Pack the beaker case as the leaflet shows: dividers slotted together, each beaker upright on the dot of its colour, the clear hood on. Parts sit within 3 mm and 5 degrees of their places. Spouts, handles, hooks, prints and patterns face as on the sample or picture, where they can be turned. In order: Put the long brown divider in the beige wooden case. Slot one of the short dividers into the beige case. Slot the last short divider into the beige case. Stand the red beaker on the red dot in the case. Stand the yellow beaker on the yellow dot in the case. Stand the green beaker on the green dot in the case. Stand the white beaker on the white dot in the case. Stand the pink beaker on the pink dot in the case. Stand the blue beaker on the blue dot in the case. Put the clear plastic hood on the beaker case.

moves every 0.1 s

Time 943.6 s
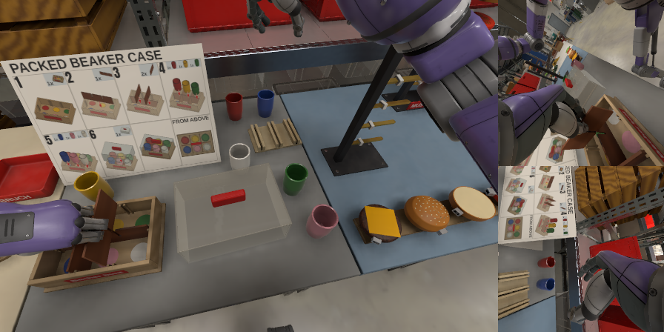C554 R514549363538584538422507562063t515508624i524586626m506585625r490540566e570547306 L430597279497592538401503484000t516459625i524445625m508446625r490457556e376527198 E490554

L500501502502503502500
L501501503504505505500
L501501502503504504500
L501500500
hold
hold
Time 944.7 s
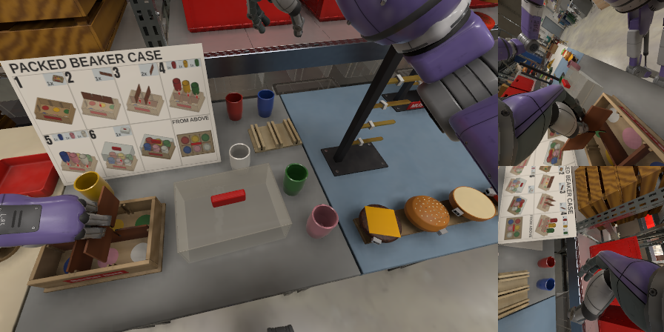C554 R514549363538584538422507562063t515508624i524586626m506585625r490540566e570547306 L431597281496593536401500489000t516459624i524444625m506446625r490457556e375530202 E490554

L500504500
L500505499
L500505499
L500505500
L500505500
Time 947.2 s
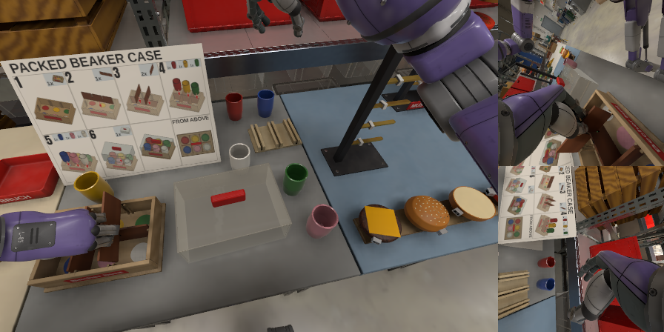C554 R514549363538584538422507562063t515508624i524586626m506585625r490540566e570547306 L431604280495591541401499489000t515460624i523445625m507447624r490457556e375530202 E490554

L499497499496503501500
L500495498495504501500
L500494497495504501500
L500495497496504501500
L500497499498502500500
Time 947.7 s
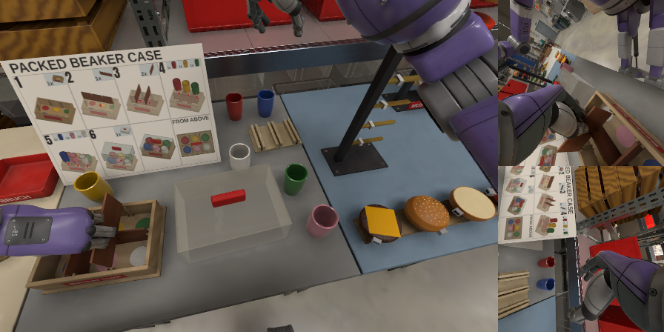C554 R514549363538584538422507562063t515508624i524586626m506585625r490540566e570547306 L431602279495594535400497496000t515460625i523445625m507447625r490457556e375531203 E490554

hold
hold
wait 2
L502498496501500501500
L503497493501500502500
hold
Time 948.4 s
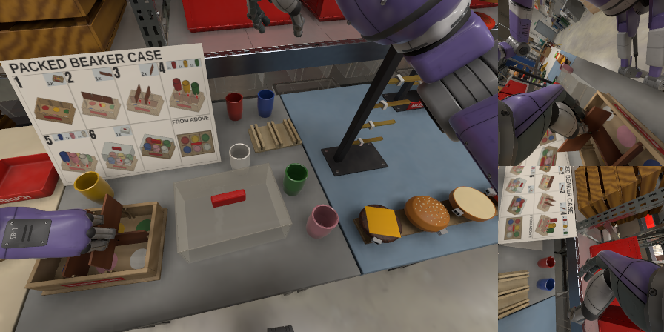C554 R514549363538584538422507562063t515508624i524586626m506585625r490540566e570547306 L431601278494593536400496496000t515460625i523445625m507447625r490457556e375530202 E490554

L501499498
hold
hold
hold
L501501496503502501500
L501501492505503501500
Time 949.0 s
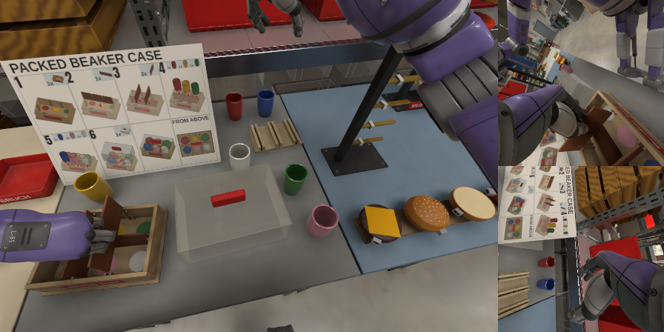C554 R514549363538584538422507562063t515508624i524586626m506585625r490540566e570547306 L432601277494593537400495497000t515460625i523445625m507447625r490457556e376529201 E490554

L501501494
hold
hold
hold
Li499508497m498510494
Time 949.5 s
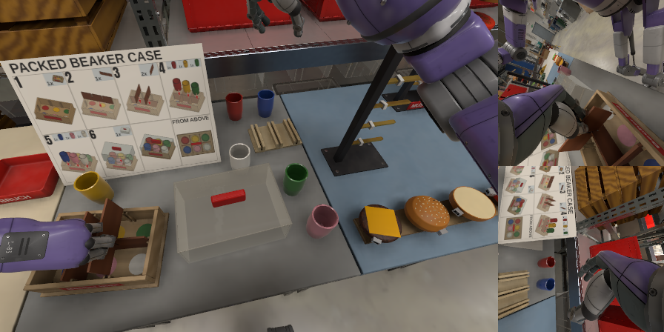C554 R514549363538584538422507562063t515508624i524586626m506585625r490540566e570547306 L432602275494591540400495498000t515460625i523445625m507447625r490457556e376528200 E490554

L500499499
hold
hold
hold
L501500498500501501500
L501501495500502502500
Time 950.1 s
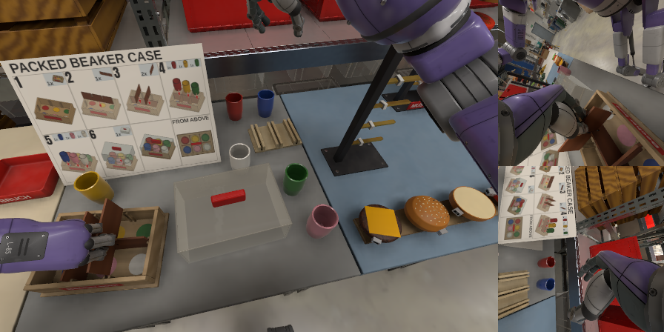C554 R514549363538584538422507562063t515508624i524586626m506585625r490540566e570547306 L432602275494591540400494499000t515460625i524445625m505447624r490457556e376528200 E490554

L501501495500502501500
L501502497
L501502500499501500500
L500502501497501500500
L500502502497500500500
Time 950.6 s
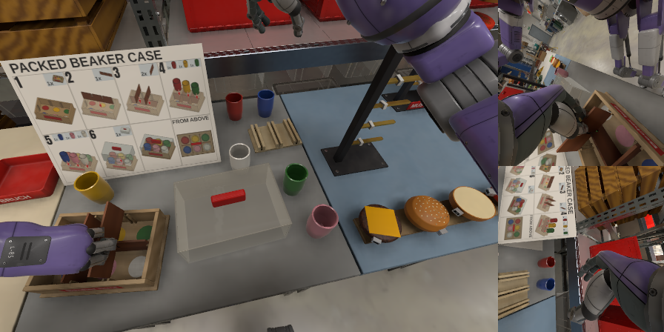C554 R514549363538584538422507562063t515508624i524586626m506585625r490540566e570547306 L432603274494592538400493501000t515460625i524445625m505447624r490457556e376528200 E490554

L500502502
L500501502498500500500
L499502502498500500500
L499502501498500500500
L500503501
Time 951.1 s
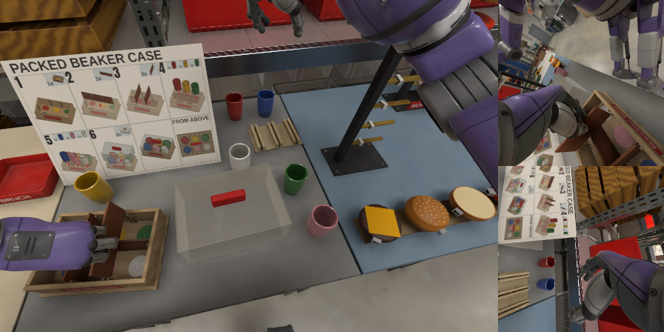C554 R513549363538584538422507562063t515508624i524586626m506585625r490540566e570547306 L432603274494593535400493501000t515460625i524445625m505448624r490457556e375530202 E490554

L500504502499500500500
hold
hold
L499499501498500500500
L499496500496500500500
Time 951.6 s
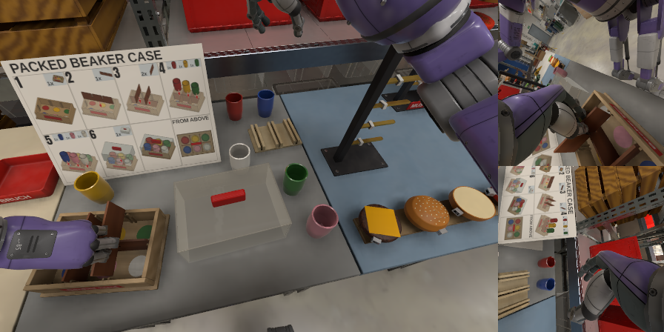C554 R514549363538584538422507562063t515508624i524586626m506585625r490540566e570547306 L432604275494594534400493502000t515460625i524445625m505448624r490457556e375530203 E490554

L499494500496500500500t500482493i498509496m500508496
L499494499497500500500
L500496499498500500500
hold
hold
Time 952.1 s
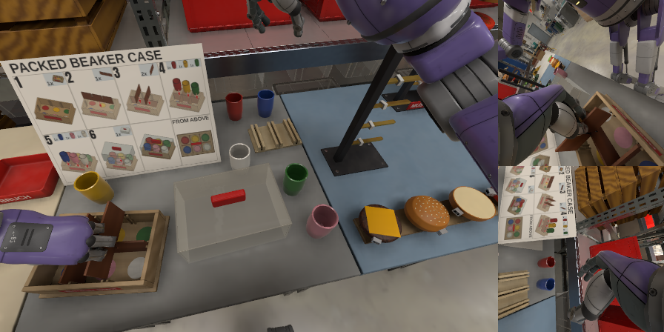C554 R514549363538584538422507562063t515508624i524586626m506585625r490540566e570547306 L432602274494596529400493502000t515460625i524446625m505447624r490457556e375531204 E490554

hold
hold
L500500498
L501500496501500501500
L501500494502500501500
L501501494502500501500
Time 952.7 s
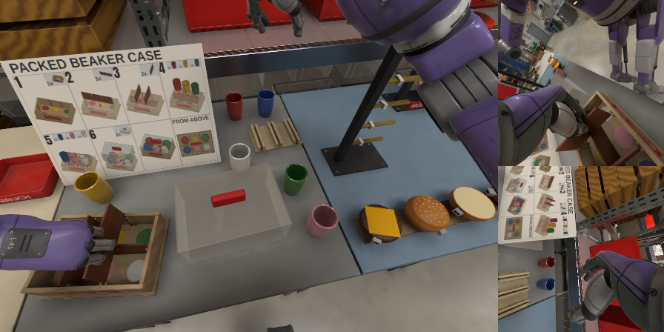C554 R514549363538584538422507562063t515508624i524586626m506585625r490540566e570547306 L432602273493595531400492502000t515460625i524446624m505447624r490457556e375530202 E490554

L501501496
L501501498
L500501499499499500500
L500501500498499500500
L500502502497500500500
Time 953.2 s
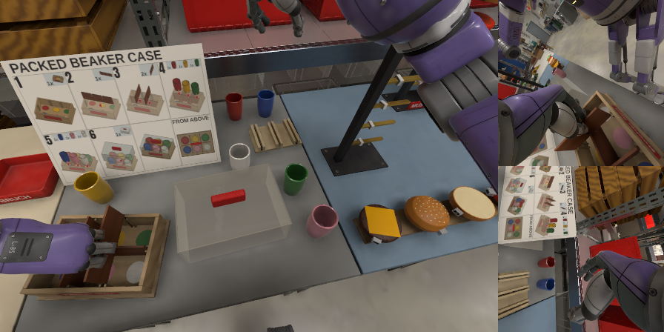C554 R514549363538584538422507562063t515508624i524586626m506585625r490540566e570547306 L432603272492595530400492501000t515460625i524446624m505448624r490457556e375529202 E490554

L500502503
L500502503498500499500
L500502502498500499500
L499503502498500500500
L499503501
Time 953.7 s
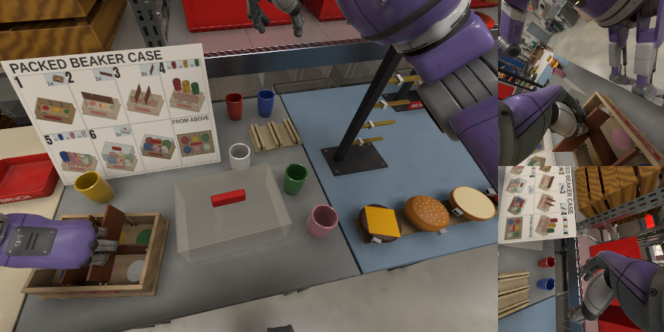C554 R513549363538584538422507562063t515508624i524586626m506585625r490540566e570547306 L432603273493596527400493502000t515460625i524446624m505448623r490457556e375531204 E490554

L499504502498500500500
L500504502
hold
hold
L499497501496501501500t500481493i498509497m500507497
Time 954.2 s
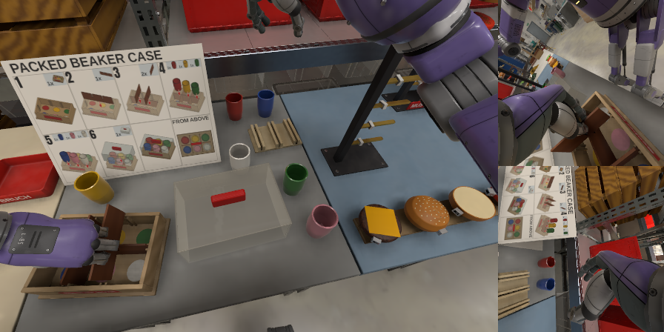C554 R514549363538584538422507562063t515508624i524586626m506585625r490540566e570547306 L432604273493597525400493502000t515461625i524446624m505448623r490457556e375532205 E490554

L499493501494502502500
L499494501495501502500
hold
L500499499500500500500
hold
